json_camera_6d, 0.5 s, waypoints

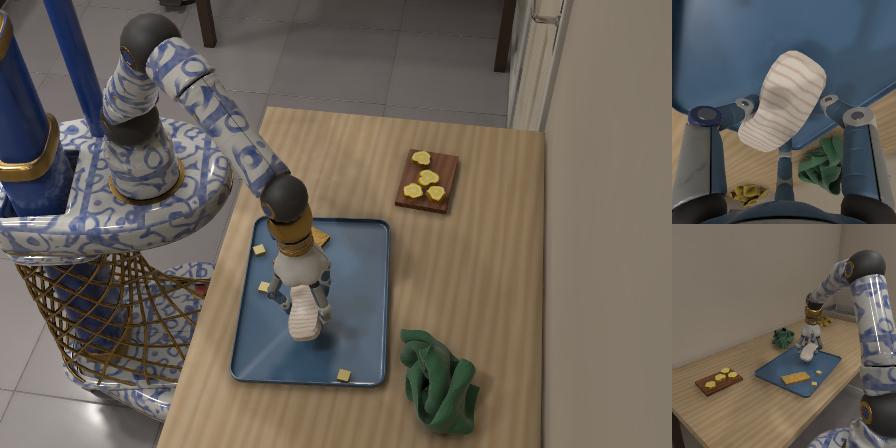R -43 142 1458, 15 73 67, 99 -12 -9, 56, tips 0 -37 147, 30 19 147, -30 19 147. Base. Camera 1274, -3 -64 -77
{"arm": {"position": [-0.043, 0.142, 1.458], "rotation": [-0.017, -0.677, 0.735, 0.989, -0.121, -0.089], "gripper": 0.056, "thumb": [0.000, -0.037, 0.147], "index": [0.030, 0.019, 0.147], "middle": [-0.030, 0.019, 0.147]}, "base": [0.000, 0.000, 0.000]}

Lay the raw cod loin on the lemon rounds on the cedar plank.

{"arm": {"position": [0.069, 0.008, 1.538], "rotation": [0.113, -0.653, 0.748, 0.900, -0.252, -0.355], "gripper": 0.042, "thumb": [0.000, -0.031, 0.146], "index": [0.027, 0.016, 0.146], "middle": [-0.027, 0.016, 0.146]}, "base": [0.000, 0.000, 0.000]}
